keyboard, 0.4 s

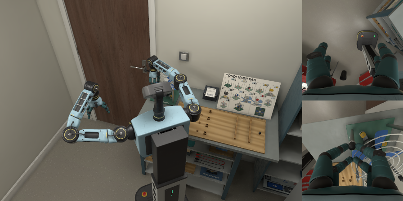R -13 1267 1551, 6 100 -2, 46 -1 89, 13, tips 18 -16 131, 19 14 131, -19 8 129, -19 -7 129. L -391 1143 1110, 0 100 0, 94 0 35, 112, tips 19 66 131, 19 -66 131, -19 -66 131, -19 66 131. Base. Camera 1457, -2 69 73, 100 4 0

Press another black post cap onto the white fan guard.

R> s1 z12 thumb 0 -5 0 index 0 6 0 middle 0 11 3 ring 0 -11 2
